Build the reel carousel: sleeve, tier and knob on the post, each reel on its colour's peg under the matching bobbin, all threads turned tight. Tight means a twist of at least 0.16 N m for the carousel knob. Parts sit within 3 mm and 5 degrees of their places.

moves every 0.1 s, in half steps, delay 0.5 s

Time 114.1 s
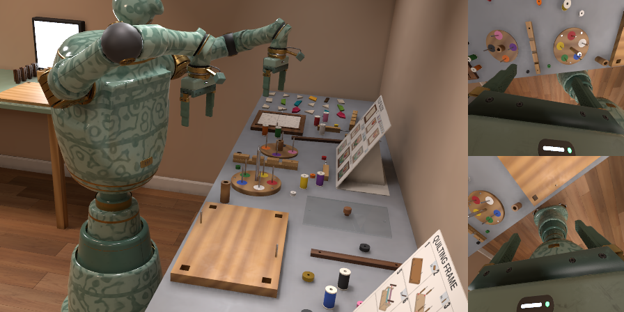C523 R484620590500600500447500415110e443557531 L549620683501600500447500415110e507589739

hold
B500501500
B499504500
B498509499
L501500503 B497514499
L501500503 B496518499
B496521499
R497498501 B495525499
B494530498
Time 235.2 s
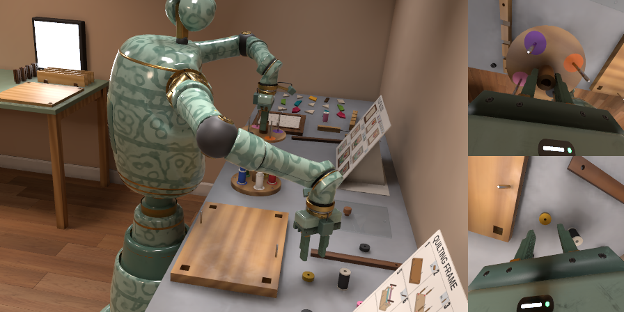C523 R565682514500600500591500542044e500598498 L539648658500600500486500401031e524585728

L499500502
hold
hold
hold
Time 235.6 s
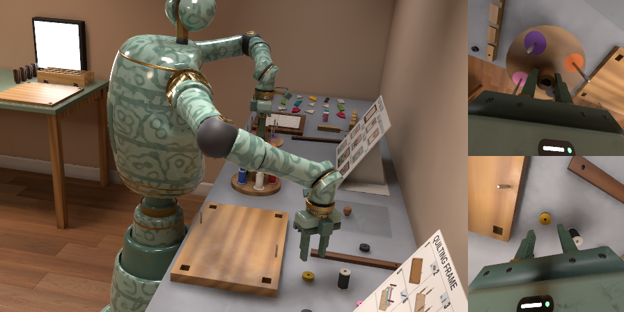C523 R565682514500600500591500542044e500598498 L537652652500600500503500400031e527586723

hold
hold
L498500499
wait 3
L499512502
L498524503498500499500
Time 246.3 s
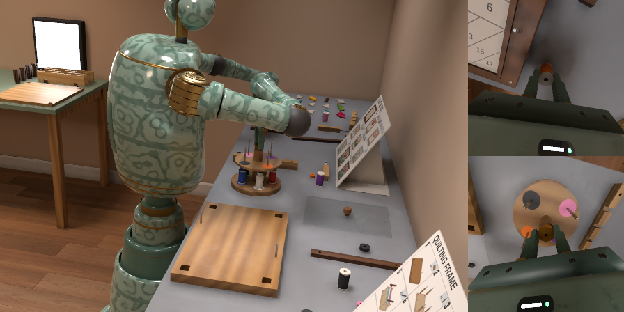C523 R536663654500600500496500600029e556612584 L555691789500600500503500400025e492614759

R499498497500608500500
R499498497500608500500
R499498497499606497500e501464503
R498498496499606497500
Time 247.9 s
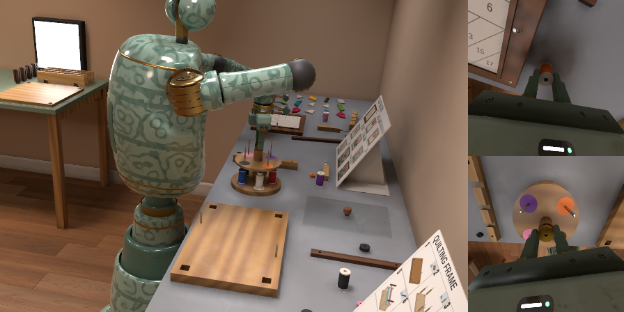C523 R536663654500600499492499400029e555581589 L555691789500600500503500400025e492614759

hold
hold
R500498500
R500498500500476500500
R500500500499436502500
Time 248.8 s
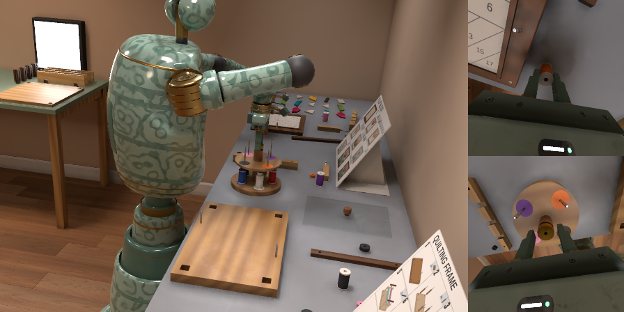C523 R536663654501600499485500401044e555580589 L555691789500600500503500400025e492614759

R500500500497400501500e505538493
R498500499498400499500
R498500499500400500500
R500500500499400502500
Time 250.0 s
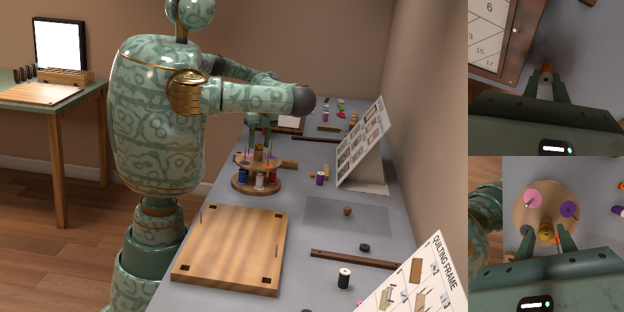C523 R536663654500600500588500547044e557603584 L555691789500600500503500400025e492614759

R500500500499400502500
R500500500500400500500e492536502
R500500500500400500500
R498500499500400500500
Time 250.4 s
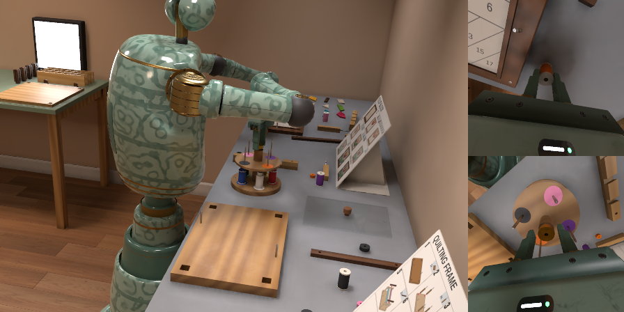C523 R536663653500600500530500595044e556610584 L555691789500600500503500400025e492614759

R499500502500400500500e488536504
R499500502497400501500
R500500500497418501496
R500500500500448500500
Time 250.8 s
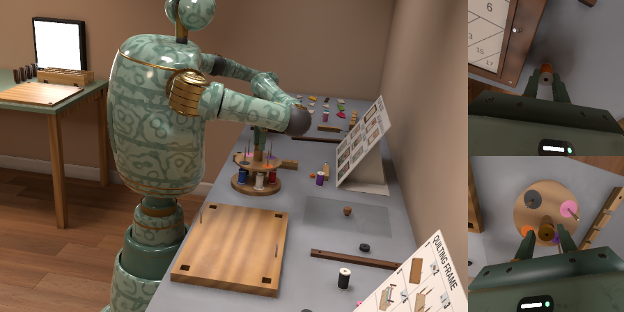C523 R536663654500600500455500589044e555617584 L555691789500600500503500400025e492614759

R500500500500474500500e494516501
hold
hold
hold
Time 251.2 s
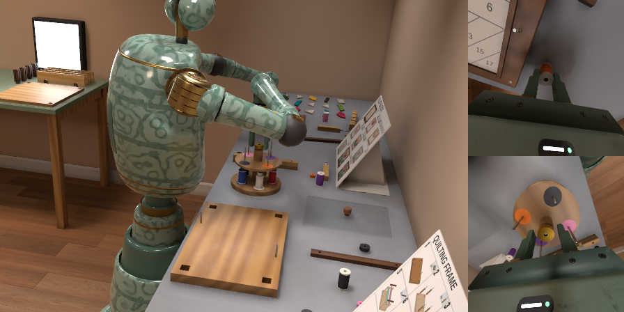C523 R536663654500600499406501534042e552624585 L555691789500600500503500400025e492614759

R498500499500500500482
hold
hold
hold
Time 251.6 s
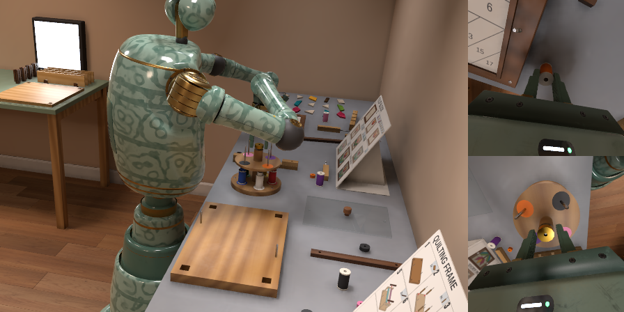C523 R536663654500600499401500517040e552626585 L555691789500600500503500400025e492614759

R497500501500524500500
R497500501500564500504
R497500501501592498500e511470495
R498500499501602498500
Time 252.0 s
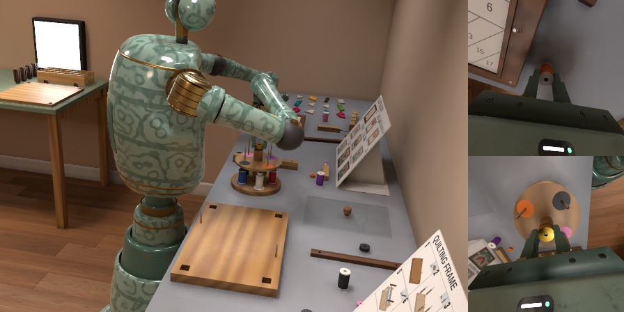C523 R536663654501600499401501517029e552626585 L555691789500600500503500400025e492614759

R498500499501604498500
R498498499501602498500e511468495
R498498499501602498500
R498498499501602498500
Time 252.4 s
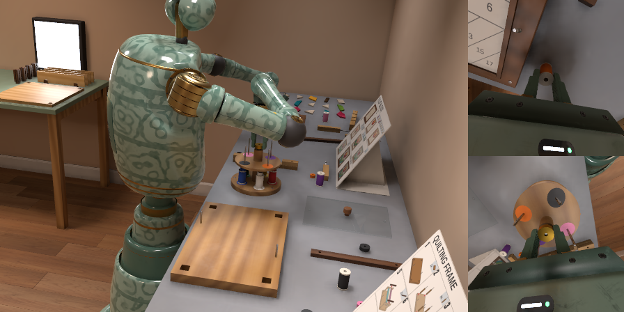C523 R536663654500600499417501555029e553621585 L555691789500600500503500400025e492614759

R498498499501602498500
R498498499501602498500e506468499
R498498499500602500500
R498498499500602500500
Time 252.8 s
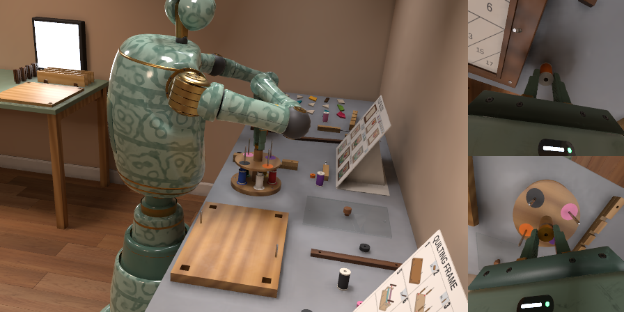C523 R536663654500600500480500598029e555614584 L555691789500600500503500400025e492614759

R498498499501602498500
R498498499501602498500e502468504
R498498499501602498500
R498496499501602498500
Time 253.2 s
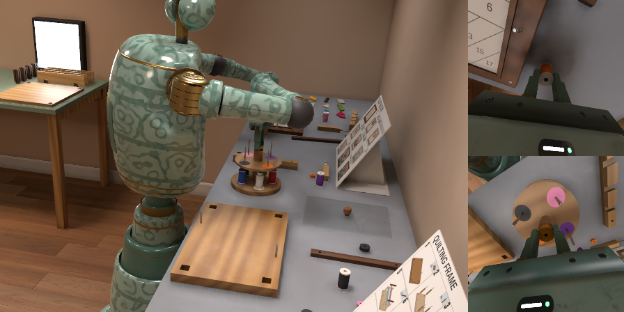C523 R536663654500600500555500584029e557606584 L555691789500600500503500400025e492614759

R498496499501602498500
R497496498501602498500e497466508
R497496498501602498500
R497496498500602500500
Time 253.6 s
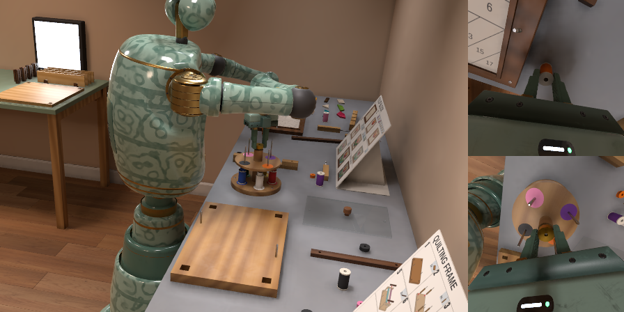C523 R536663654500600500598500521029e557599585 L555691789500600500503500400025e492614759

R497496498500602500500
R496496499500602500500
R496496499500602500500e492462512
R496496499501602498500
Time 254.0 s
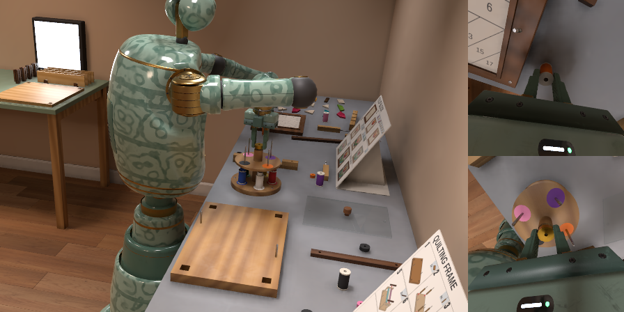C523 R536663654500600500584500446029e557592586 L555691789500600500503500400025e492614759

R496496499501602498500
R496496499500602500500e489464512
R496494499500578500500
R494494501500536500500
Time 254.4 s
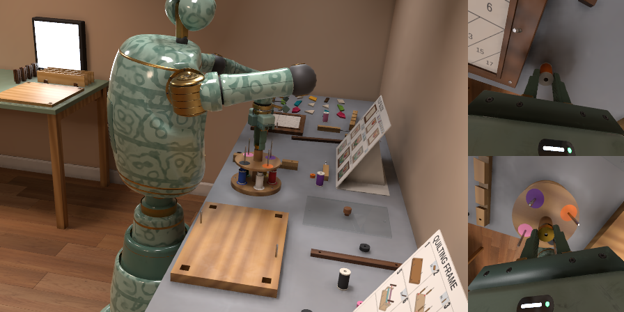C523 R536663654500600500522500402029e555583588 L555691789500600500503500400025e492614759

hold
R496494502500502500500
hold
hold
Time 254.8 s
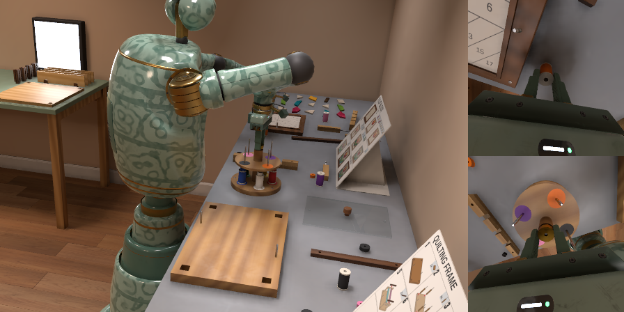C523 R536664653500600499453500412029e553576591 L555691789500600500503500400025e492614759

R496494502500498500515
hold
hold
R498500499
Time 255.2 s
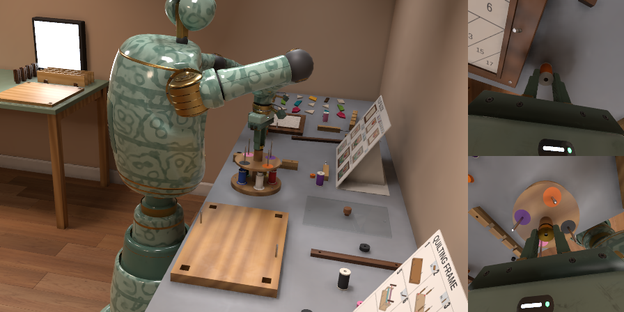C523 R536664653500600499449500414029e553576591 L555691789500600500503500400025e492614759

R498500499500476500500
R500500500500432500500
R500500500499402502500
R501500498499392502500
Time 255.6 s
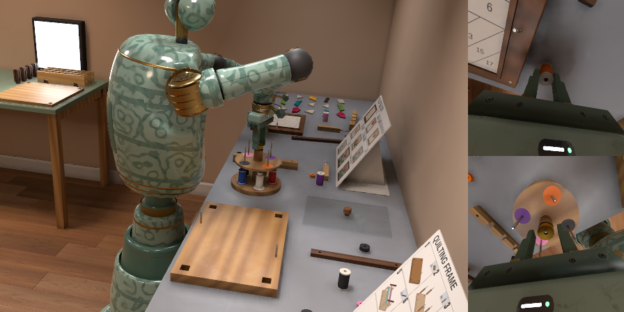C523 R536663654500600499450500413044e553575591 L555691789501600500503500400025e492614759

R501500498500392500500e511544484
R500500500500392500500
R500502500497392501500
R500502500497392501500
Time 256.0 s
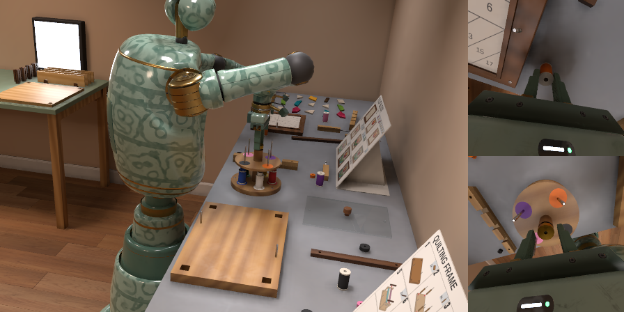C523 R536663654500600499492499400044e554580589 L555691789500600500503500400025e492614759

R497500501500392500500
R498500499500392500500e503542492
R501500498497392501500
R500500500499392502500
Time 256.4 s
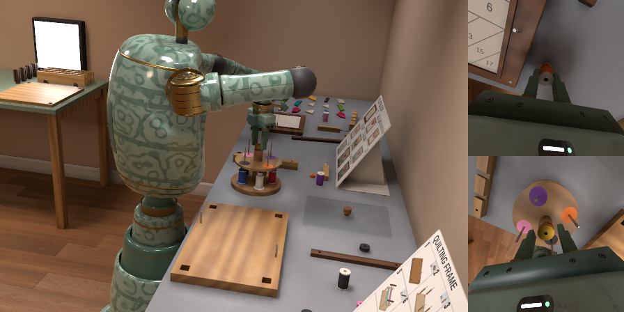C523 R536663654500600499569499427044e556589587 L555691789500600500503500400025e492614759

R499500502500392500500
R500500500500392500500e498538496
R500500500497392501500
R500500500497394501500
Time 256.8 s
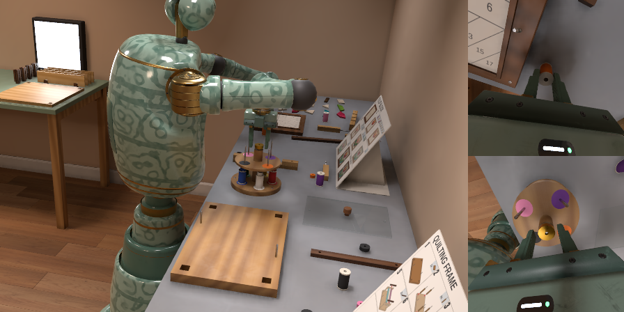C523 R536663653500600499600500502044e557597585 L555691789500600500503500400025e492614759

R500500500500392500500e495542497
R498500499500392500500
R498500499499392502500
R499500502499392502500
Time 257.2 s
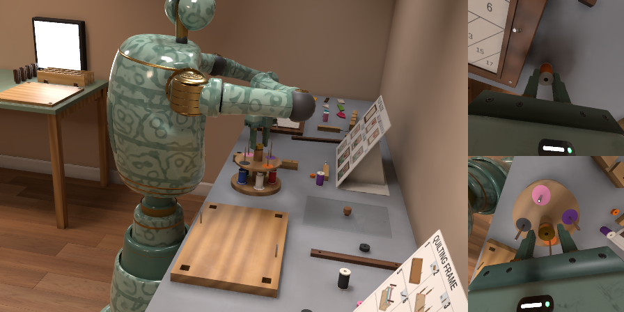C523 R536663654500600499566500575044e557605584 L555691789500600500503500400025e492614759

R500500500500392500500e491540503
R500500500500392500500
R500500500499392502500
R500500500497392501500e487536505
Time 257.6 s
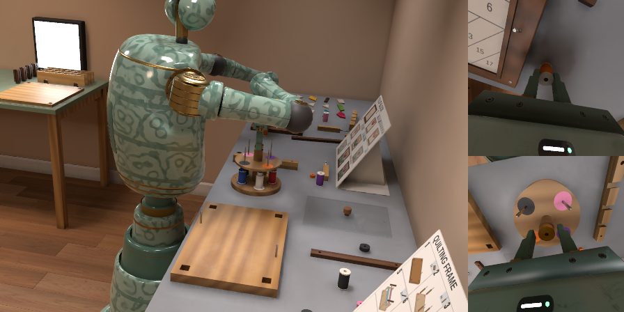C523 R536663653500600499489501599044e556613584 L555691789500600500503500400025e492614759

R497502501500392500500
R497502501500394500500
R500500500498412499496
R500500500499444502500
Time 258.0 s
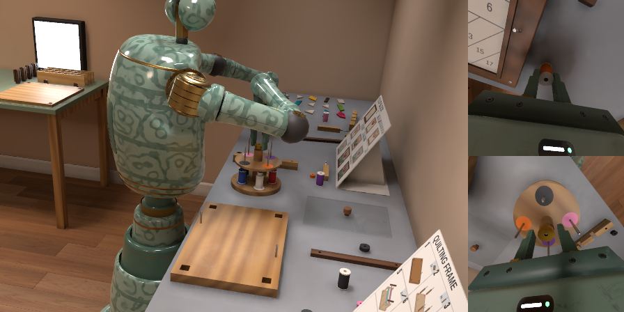C523 R536663654500600500419500559044e554621584 L555691789500600500503500400025e492614759

R500500500499474502500e501496498
R500500500500492500500
hold
R498500499500500500500
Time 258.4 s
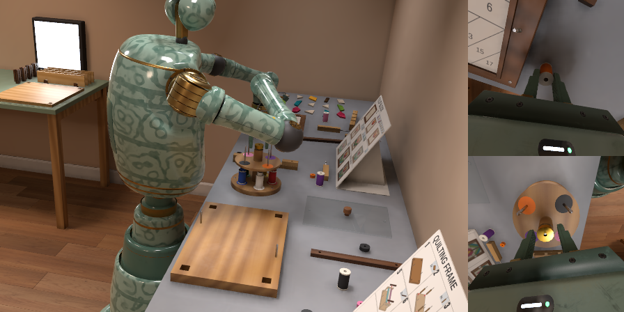C523 R536663654501600500401501486041e551628585 L555691789500600500503500400025e492614759

R500498500500500500482
hold
hold
hold
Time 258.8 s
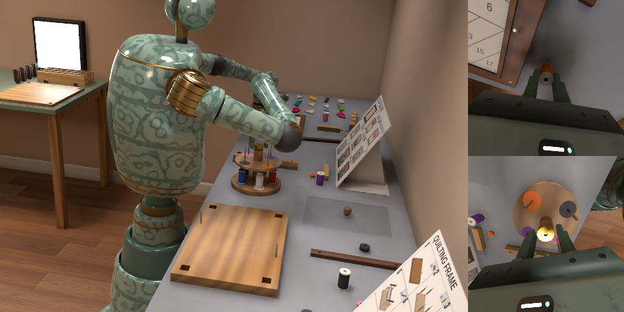C523 R536663654500600499403500474040e551628585 L555691789500600500503500400025e492614759

R497498501500524500500
R497498501500566500504
R497498501501594498500
R497498501501602498500e513468495
R497498501501604498500
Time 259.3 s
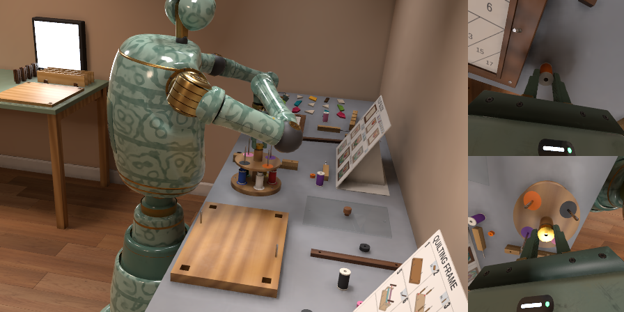C523 R536663654501600499403500474029e551627585 L555691789500600500503500400025e492614759

R498498499501604498500
R498498499501604498500e509466497
R498498499499604497500
R498498499499604497500
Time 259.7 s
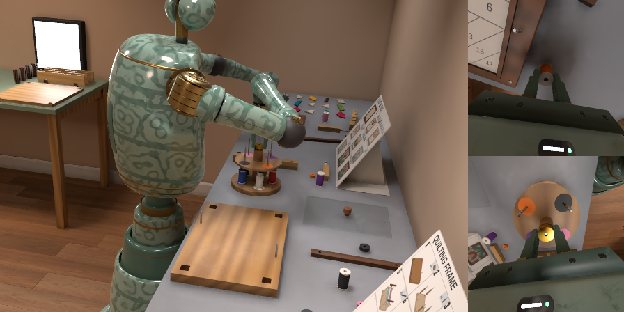C523 R536663654500600499403500526029e553621584 L555691789500600500503500400025e492614759

R498498499501604498500e506464502
R498496499501604498500
R498496499499604497500
R498496499501604498500e503466502
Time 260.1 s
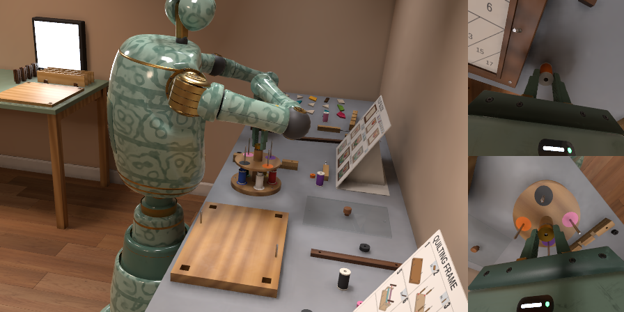C523 R536663654500600500450500587029e555614584 L555691789500600500503500400025e492614759

R498496499500604500500
R498496499500604500500
R498496499501604498500
R498496499501602498500
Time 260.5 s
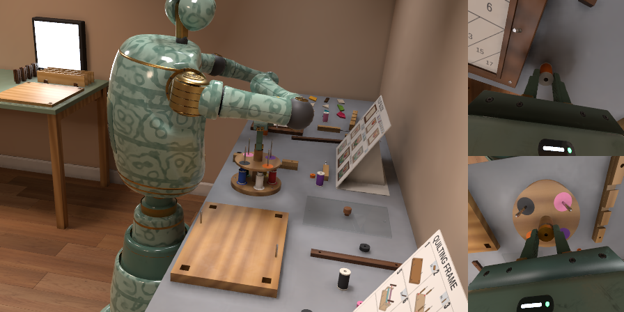C523 R536663654500600500527500596029e557605584 L555691789500600500503500400025e492614759

R498496499501602498500e499466504
R498496499501604498500
R497496498501604498500
R497496498501604498500
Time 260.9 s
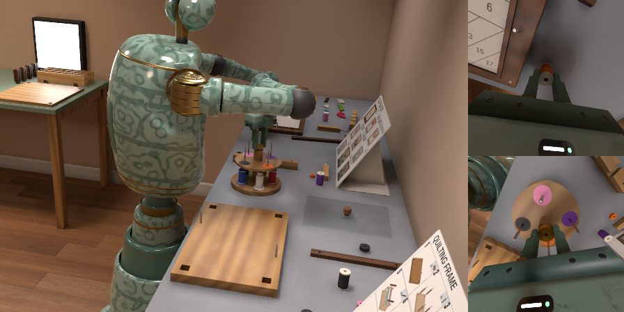C523 R536663654500600500588500548029e557598585 L555691789500600500503500400025e492614759

R497494498500604500500
R497494498500602500500e493468510
R496494499500602500500
R496494499501604498500
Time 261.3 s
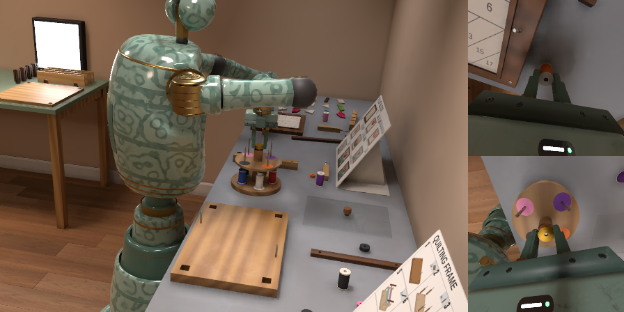C523 R536664654500600500596500472029e557590586 L555691789500600500503500400025e492614759

R496494499501604498500
R496494499500604500500
R496494499500604500500
R494494501500580500500
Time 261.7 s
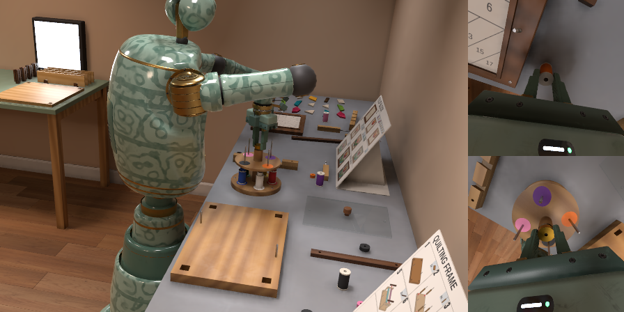C523 R536664654500600500548500412029e555583588 L555691789500600500503500400025e492614759

R494494501500538500500
hold
hold
R496494502500500500515
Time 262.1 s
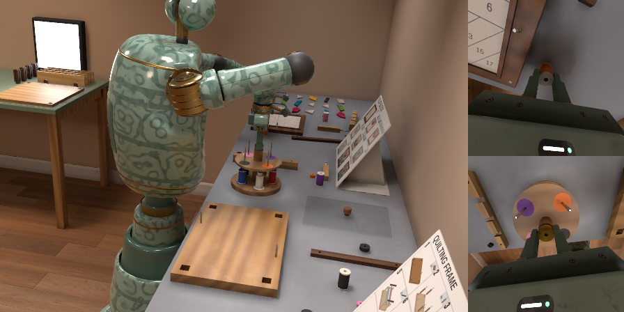C523 R536664653500600499470500404029e552574592 L555691789500600500503500400025e492614759

hold
hold
hold
R501500498500490500500
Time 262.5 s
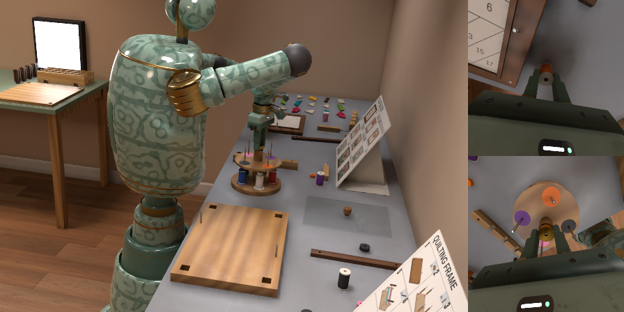C523 R536664653500600499446500416029e552572593 L555691789500600500503500400025e492614759

R498500499500452500500
R498500499500414500500
R500500500499396502500e516544484
R500500500499392502500
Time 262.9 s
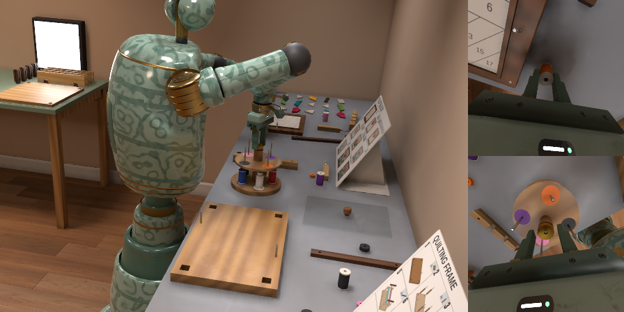C523 R536663654500600499446500416044e551572593 L555691789501600500503500400025e492614759

R500500500500392500500
R500500500498392499500
R500500500497392501500
R500500500499392502500e507540490
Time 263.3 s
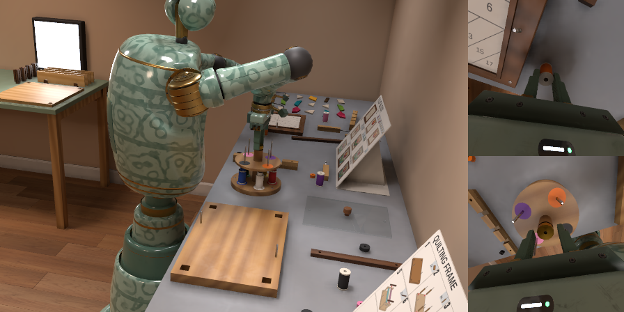C523 R536663653500600500488500401044e554578590 L555691789500600500503500400025e492614759

R500500500499392502500
R498500499500392500500
R500500500500392500500e503540492
R500500500498392499500
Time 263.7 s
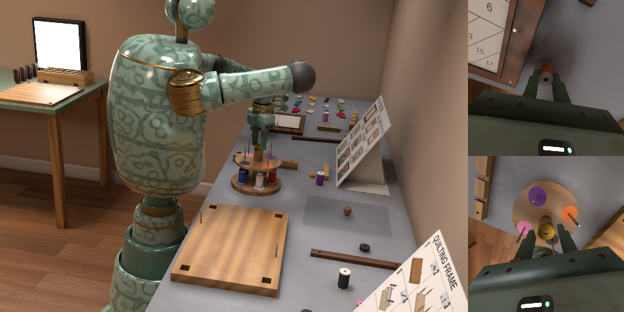C523 R536663654501600499566499425044e556586588 L555691789500600500503500400025e492614759

R500500500497392501500
R498500499499392502500
R500500500499394502500e499542494
R500500500500394500500
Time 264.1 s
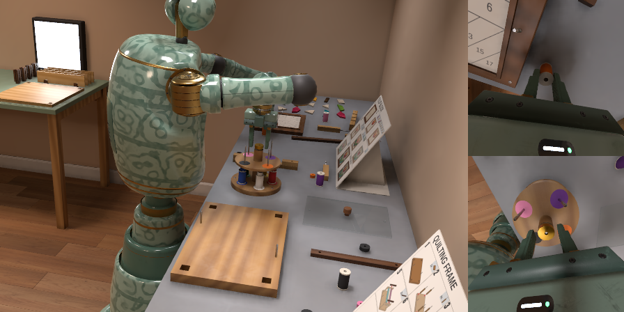C523 R536663654500600500600500498044e557595585 L555691789500600500503500400025e492614759

R500502500500392500500
R500500500500392500500
R498500499499392502500e493538500
R498500499497392501500
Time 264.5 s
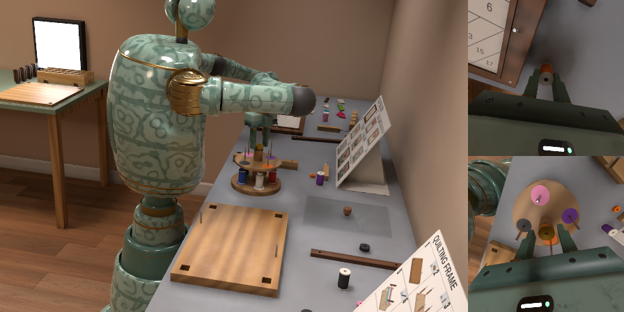C523 R536663654500600499569500572044e557603584 L555691789500600500503500400025e492614759

R499500502498392499500
R499500502500392500500
R500500500499392502500e489542502
R498500499499392502500
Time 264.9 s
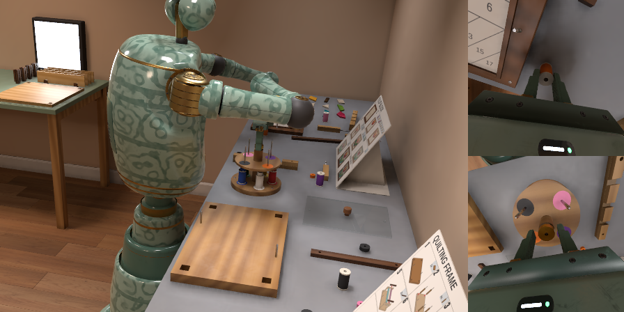C523 R536663654500600500494500600044e556611584 L555691789500600500503500400025e492614759

R500500500499392502500
R500500500500398500496
R500502500500428500500e488528504
R500500500500460500500
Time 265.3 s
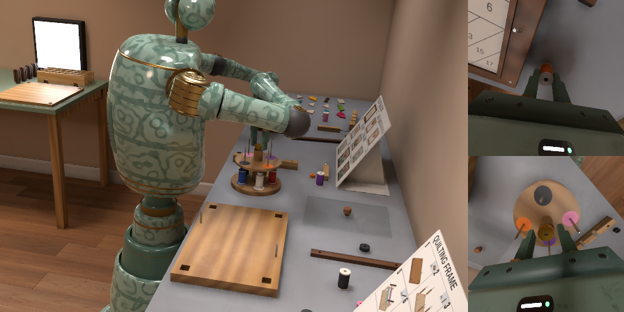C523 R536663654501600499422501563044e554619584 L555691789500600500503500400025e492614759

R500500500500482500500
R497500501
hold
R500500500500502500482
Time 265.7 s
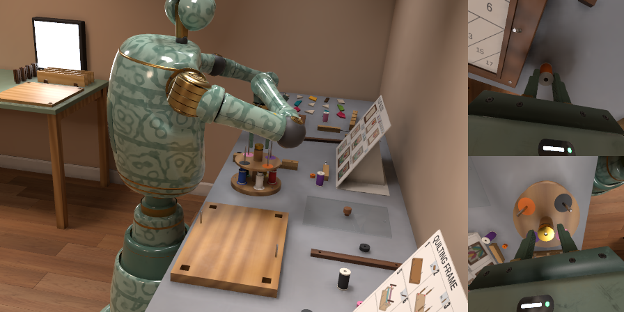C523 R536663654500600500401500490040e551626585 L555691789500600500503500400025e492614759

hold
hold
hold
R498500499499508502500
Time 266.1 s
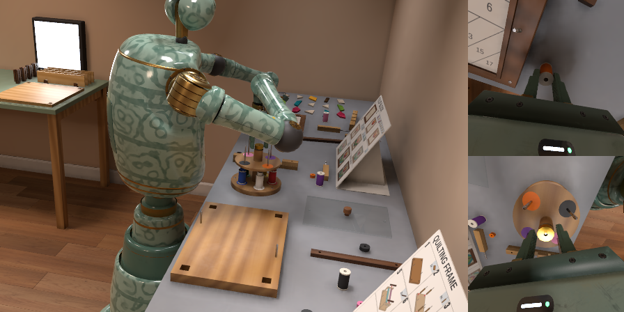C523 R536663654500600500403500477040e551627585 L555691789500600500503500400025e492614759

R498500499500544500504
R498498499500582500500e512472496
R498498499500600500500
R498498499501604498500
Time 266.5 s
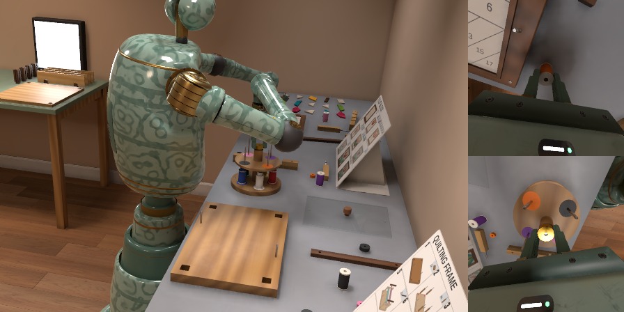C523 R536663654501600500402501478029e551627585 L555691789500600500503500400025e492614759

R498498499501604498500e511466498
R498498499501604498500
R498498499501606498500
R498498499498606499500
